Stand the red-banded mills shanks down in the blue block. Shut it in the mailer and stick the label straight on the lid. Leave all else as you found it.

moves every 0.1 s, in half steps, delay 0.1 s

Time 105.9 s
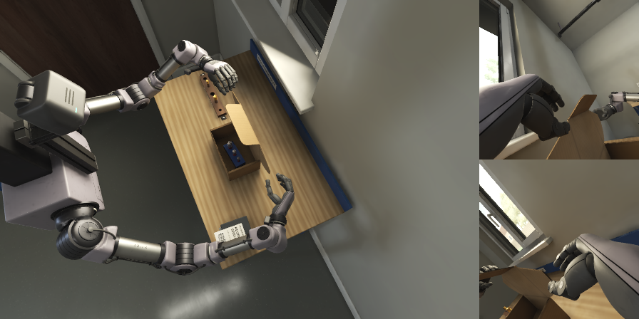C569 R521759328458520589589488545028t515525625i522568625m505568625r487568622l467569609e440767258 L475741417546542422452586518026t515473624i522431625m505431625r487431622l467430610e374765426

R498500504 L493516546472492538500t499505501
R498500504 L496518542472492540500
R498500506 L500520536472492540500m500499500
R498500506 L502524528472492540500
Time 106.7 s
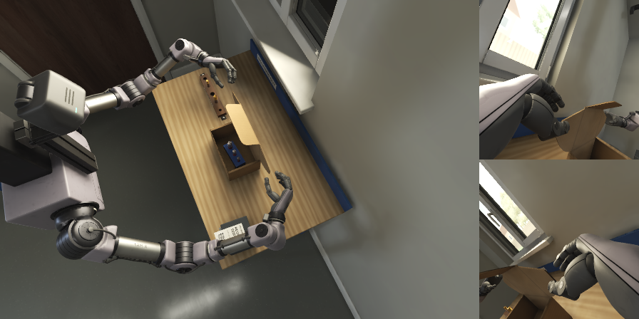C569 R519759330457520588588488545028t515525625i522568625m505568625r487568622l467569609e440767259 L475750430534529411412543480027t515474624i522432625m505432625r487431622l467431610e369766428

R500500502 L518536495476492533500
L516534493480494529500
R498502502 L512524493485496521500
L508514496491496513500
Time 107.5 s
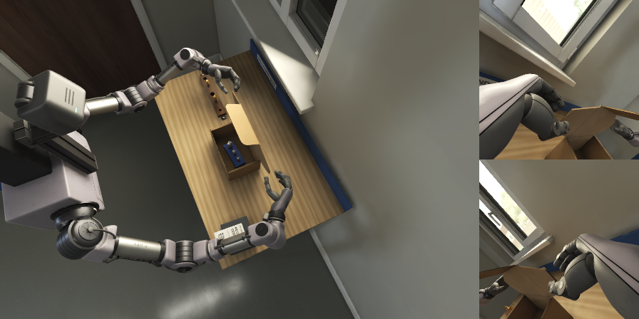C569 R519759331457520588588488546028t515525625i522568625m505568625r487568622l467569609e439767260 L479759429533520408406512469027t515474624i522432625m505432625r487431622l467431610e371769423

Rt500502500i500499500m500498500r500498500l500498500 Lt500498500i500502500m500502500r500502500l501503500
R496500504t500506500i500495500m500495500r500495500l501495500 L504500496t500495500i500505500m500505500r500505500l501506500
R495500510r500495500l501495500 L505500488r500505500l501506500
R491500519t500505500i500495500m500495500r500495500l501495500 L511500479502502498500t500496500i500505500m500505500r500505500l501506500
R489498523t500505500i500495500m500495500r500495500l501495500 L513500473t500496500i500505500m500505500r500505500l501507500
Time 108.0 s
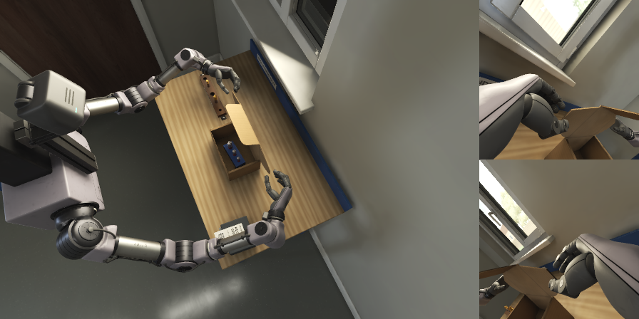C569 R519759332457520588588488546018t515530625i522564625m505564625r488564622l468564609e439768261 L479759427533520408406512469018t515470624i522437625m505436625r488436622l469437610e372770422

R489500521502502500500t500505500i500495500m500495500r500495500l501495500 L511500477t500496500i500505500m500505500r500505500l501507499
R493500516t500505500i500495500m500495500r500494500l501495500 L507500484500500498500t500496500i500505500m500505500r500505500l501507499
Rt500505500i500495500m500495500r500494500l501495500 L504500492t500496500i499505500m500505500r500505500l501505500
Rt500505500i500495500m500495500r501494500l501494500 Lt500496500i499505500m500505500r500505500
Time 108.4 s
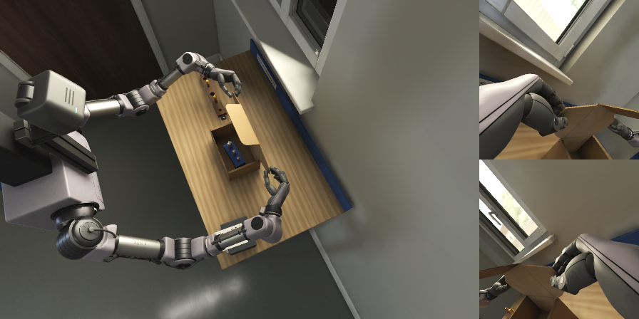C569 R517759336458519589589487545006t515536625i521558625m505557625r488557622l470558609e437770263 L481759422532520407406514470007t515465624i521443626m505443625r488442622l470446609e374771419

Rt500505500i499495500m500495500r500495500l501495500 Lt500495500i499506500m500505500r500506500
R498500500t500502500i500498500m500500499r500496500l501496500 Lt500495500m500505500
R492500498500504500500t500506497i500497498m500500499 L494500496500496500500t501497499i500503499m500500499r500505500l501503500
R486502499500508500500t501510496i500495498m500499499 L487502491500492500500t501492497i500504498m500500499
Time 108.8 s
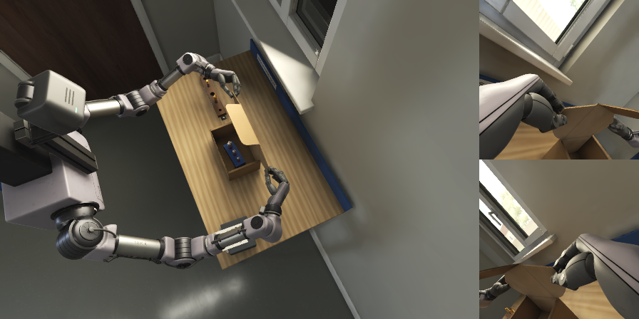C569 R517759336458519589589487544001t515539625i521555626m505554625r489551622l471552610e436771262 L482759422533520408406514470000t515462625i521447626m505448626r489449622l471448610e373771419

R472502496500518500500t501512495i500494497m500498499r500497499 L477504483500484500500t502488495i500506496m500501498
R460502496500526500500 L468502474500474500500r500503499
R446502499500532500500m500498499l500499500 L460502464500468500500t501489496i499508497m500503499l500502500
R440502503500532500500 L459502456498468500500
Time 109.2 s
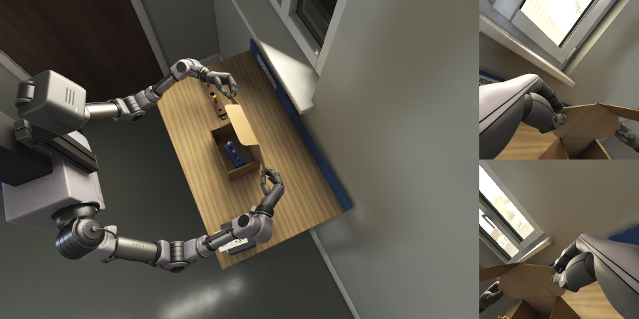C569 R512759335470520593593487533000t515540624i521554625m505553624r489551622l471551610e428777259 L478759420543521412410514459000t515461624i521446625m505448624r489450622l471450610e365778416

R441500511502524500500 L467500450498476498500
R447500519502514500500 L475500449498486498500
R461498518 L486500459
R475498515 L494500470
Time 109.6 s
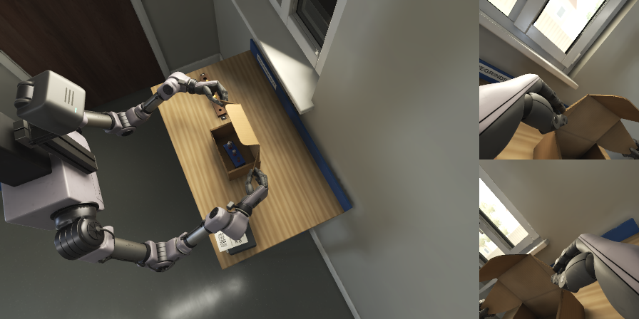C569 R501759336487520597598487515001t515538624i521555625m505554624r489548621l471550610e412788261 L470759411559520422419514443002t515464625i521446626m505448625r489453621l472452610e355788402

R489498513502498500500 L499500484500502500500t500484495i499507498m500501500r500501500
R494498508 L501500490
Ri499494498m500499500
hold
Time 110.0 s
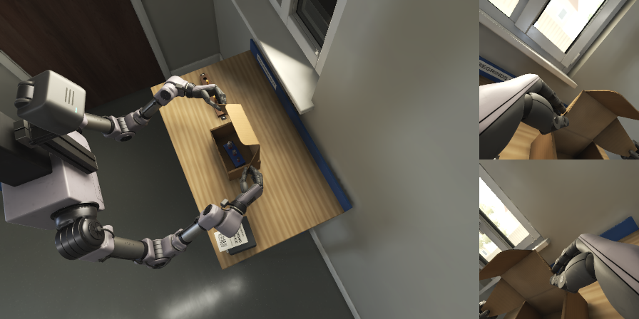C569 R498759338489520597598487514005t516535625i521556625m505554624r489548621l471550610e408789263 L469759408560520423420514441005t516467625i521446626m505448625r489454621l472452610e354790398

R496498506t500512497i500495499 Lt499487496i500505498m500501500
R492498508t500504499i500498500m500499500 L499500488t500496499i500502499
R485500511t500500499i500501500m500501500 L495502482t500501500i500499500m500499500
R473502514t500500499r500501500l500501500 L490502471r500499500l500499500
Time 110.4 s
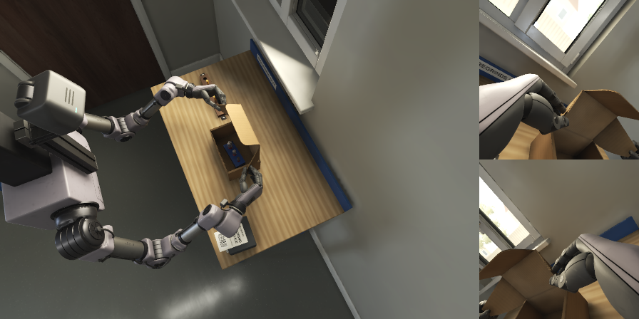C569 R497759338489519597598487514007t516533626i521556626m505554625r489548621l471550610e407790264 L469759407560520422420514442007t516468626i521445626m505447625r489454621l472452610e354790396

R463502516m500501500r500502500l500502500 L486504463t500499500m500499500r500498500l500498500
R461502524t500501500i500500499m500502500 L489504455t500499500i500500499m500498500r500498500
R468500528t500499500i500501499m500504500r500504500l499504500 L498502456t500500499i500499499m500497500r500496500l499496500
R479498525t500498499i500504499m500506500r499507500l499505500 L504500468t500503498i501495498m500493500r499492500l498492500
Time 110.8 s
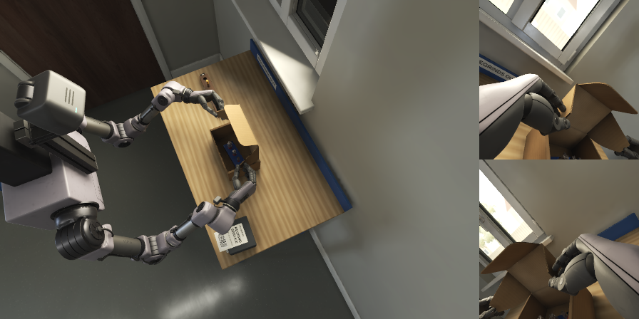C569 R490760342488519597598487515011t516531625i522560625m505556624r489550621l471552610e400792271 L466760399559520422420514442012t516470626i521442626m505445625r489452621l471450610e354792386

R489498517t499498499r499509500l498509500 L505498480t499502499i501494499m500493501r499489500l498489500
R495500510t499500499i500504500m500503501r499510500l499505500 Lt499500499i501495499m500495500r499489501l499493500
Rm500502501l499506500 L500500496t499497500m500498500l499494500
Rl499504500 Ll499496500
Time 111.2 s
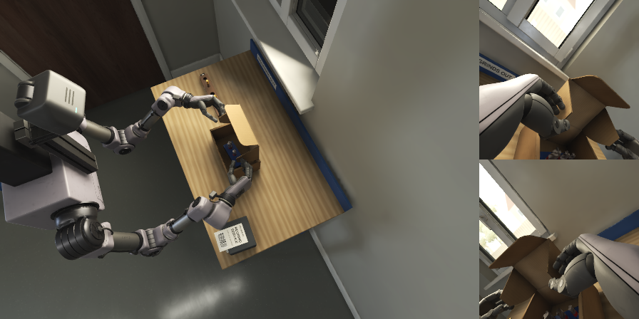C569 R487759345488519597598487515018t516530624i522564625m505561625r488561621l469560610e399793274 L467760396559520422419514442019t516471625i522436625m505438625r488440622l469440609e355793383

hold
Rt500498500i500503500m500503500r500503500l499504500 Lt500502500i500497500m500497500r500496500l499496500
R500498498500498498500t500494500i501508500m500506500r499506500l499506500 L500498500500502498500t500506499i501493500m500493500r499493500l499494500
R502498494502496494500t500491500i501512500m500509500r499509500l498509500 L498496506502504496500t500509499i501489500m500491500r499491500l498491500
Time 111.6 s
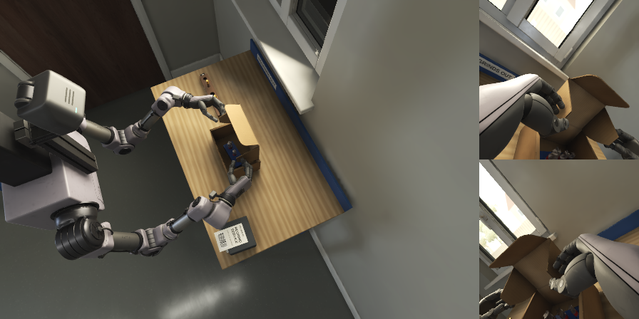C569 R487759345487519597598487515020t515530624i522566625m505564625r488565621l468565610e399793274 L467760395559520422419514443020t515471625i522434624m505436625r488436622l468435610e355793383

R513498479502492496500t500490500i501515500m500511500r499510500l498510500 L495496522502510496500t500510500i501486500m500490500r499490500l498490500
R524498463500488498500t500489500i501516500m500511500r499510500l498510500 L490496543500514498500t500511500i501485500m500489500r499489500l498490500
R539496452500484500500t500489500i501516499m500511500r499511500l498510500 L494496562500516500500t500511500i501485499m500489500r499489500l498491500
R551498449500482500500t500489500i501512499m500511500r499511500l498510500 L500498572502518500500t500511500i501485499m500489500r499489500l498493500
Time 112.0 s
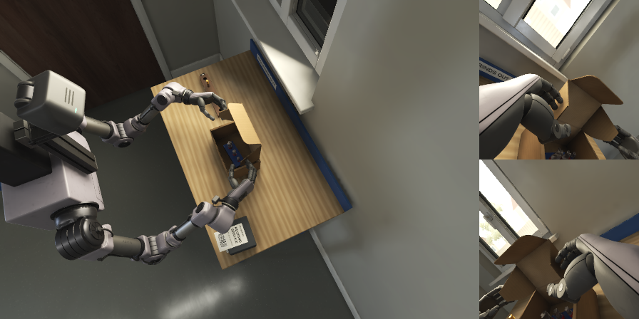C569 R490759340481519596596484522049t515517624i524585625m505577625r487577621l465578610e408789259 L465759402553519417415516449048t515483624i524417624m505423625r487422622l465422610e351789401

R562498456500482500500t500490500i500503500m500510500r499509500l498508500 L514498573502518500500t500510500i501495501m500491500r499491500l498491500
R566498468498482500500i500497501m500506500 L526496569500516500500i500502501m500494500
R569496488500484500500l500502500 L539496558500516500500
R566494506500486500500 L551496543500514500500
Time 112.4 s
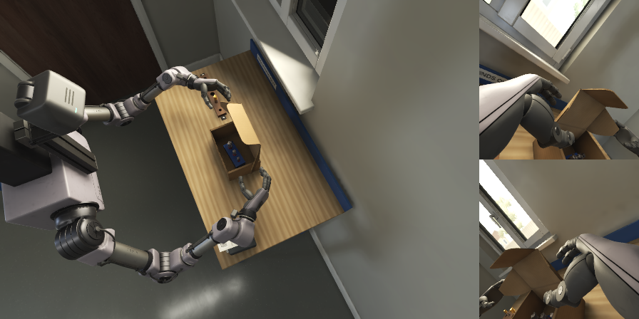C569 R501759332469520593593484534068t515506624i525591625m505588625r486587621l463588609e420781251 L468758415543520412410516460068t515494624i525409625m505413625r486412622l463412609e354782416

R552494527498486500500 L555492519500514502500
R532492542498486498500 L554492493502512502500
R515492549500490496500 L545492475502510498500
R505490548502494496500 L536492468504506496500
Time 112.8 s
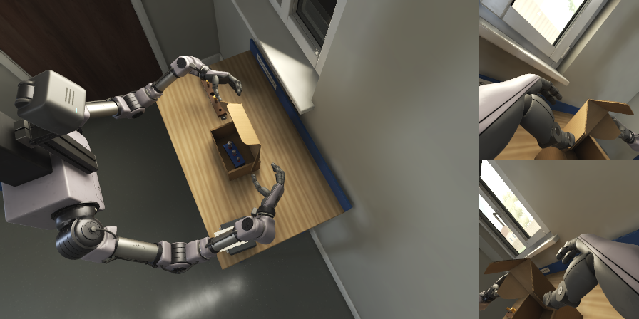C569 R513757338458520589588483545068t515505624i524588625m505588625r486588621l464587610e435772264 L480757419532520407406517471068t515495624i524411625m505412625r486412622l463412609e373773417

R494492540502496494500 L524492469504504496500
R490492531502496494500 L516492471504504494500
R485492525502496494500 L509492473504506494500
R483492523502492494500 L504492472504508496500
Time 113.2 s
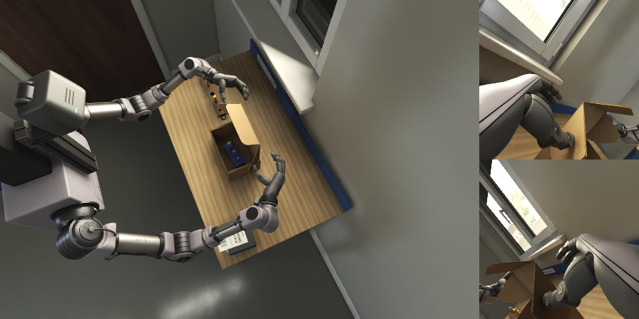C569 R512755345456520587585479548068t515505624i524588625m505588625r486588621l464587610e436772270 L485755412529521407406521475068t515495624i524411625m505412625r486412622l463412609e378772413

R483492523500486494500 L502490472504512496500
R483490525500482494500 L506490470504516496500
R484488529500478494500 L510490469504522496500
R484490531500474492500 L510490467506526496500
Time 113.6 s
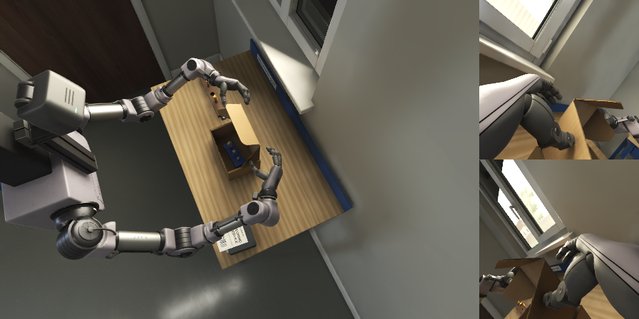C569 R507753351447522582578475557069t515505624i524588625m505588625r486588621l464587610e439769275 L485753405520523405404525486069t515495624i524411625m505412625r486412622l463412609e383769412

R486490531498470492500 L510490467508530496500
R484492533498468492500 L512492463508534496500t501499501i500501501
R487494527498472494500t500501500 L510494471506528498500
R485496517498480494500 L503496478506520498500
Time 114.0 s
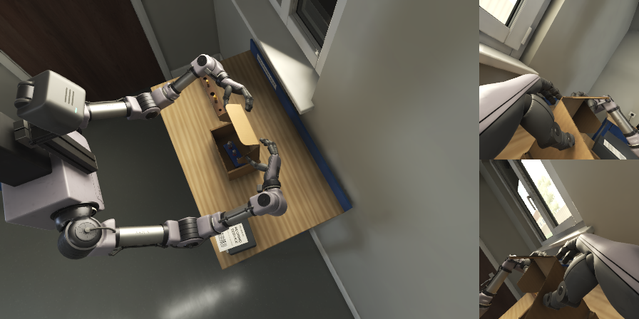C569 R504752357432527568562472573069t514504624i524588625m505589625r486588621l464587610e446759283 L487752398499527404405528509069t514496624i524411625m505412625r486412622l463412609e394759411

R472502504503486482500 L483504479511514485500
R460510496508490469500t502502501 L466510474514510471500
R453516489514494461500 L458516474518506463500
R455520483518498457500 L457520480518502459500
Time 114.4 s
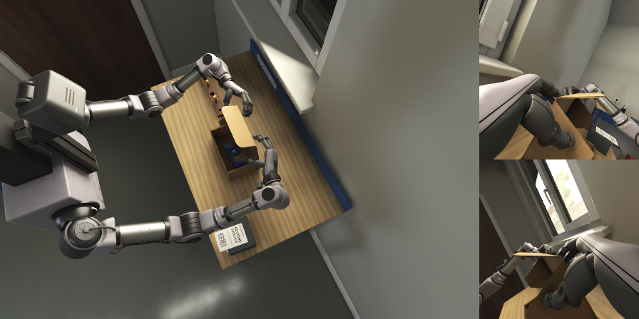C569 R498752357430534562551463578069t514505624i524588625m505589625r486588621l464587610e445760284 L483752394493535406410538521068t515495625i524412626m505412625r486412622l463412609e393760410

R457524480517498455500 L457524484520502457500m500501500r500502500l501502500
R461528480514496457500t501501500 L457528486520504459500t500495500i500503500m500502500r500505500l501505500
R469528478506490464500i500496501m500499500r500498500l500499500 L462528494520512469500
R475528475500484468500t500505500i499494501m500498500r501495500l501496500 L464528500523516479500i500504500m500502500
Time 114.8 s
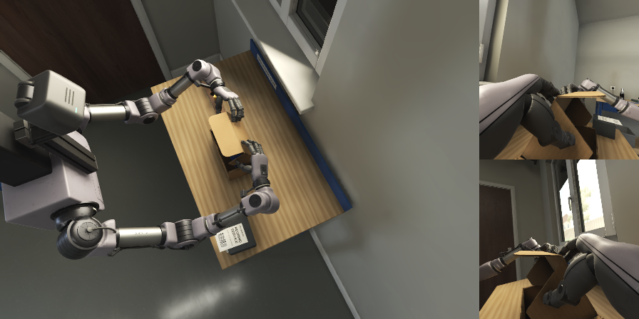C569 R489759353443550565530439573069t515505625i524590625m505588625r486588621l464587610e437770278 L474759391505550414428562532067t515494625i524411626m505413625r486415622l464416609e384770409

R485520479495484476500l501497499 L474520503521516487500t501496500i500506500m500502500r500502500l500501500
R491512482493488486500t500505500r500496500l500499499 L482512505516512493500t501496500i500505500m500502500r500502500l500502500
R495506490496492492500t500496500i500501500m500501500r500505500l499507498 L490506503t500504500i500499500m500497500r500495500l499497500
L496502500502502500500i500497500
